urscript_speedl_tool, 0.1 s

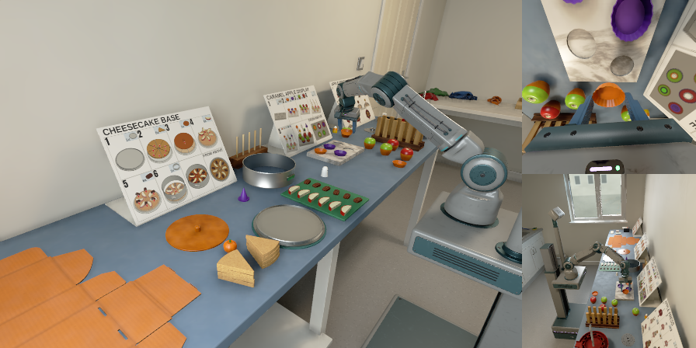R 440 447 1536, 23 91 34, -84 1 55, 57. Base. Camera 544, 1 42 91, 100 -3 0

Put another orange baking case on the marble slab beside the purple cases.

speedl(in_tool([0.073, 0.076, 0.052, 0.00, 0.00, 0.00]), a=5)
rq_move(131)
set_base([0.000, 0.000, 0.00])
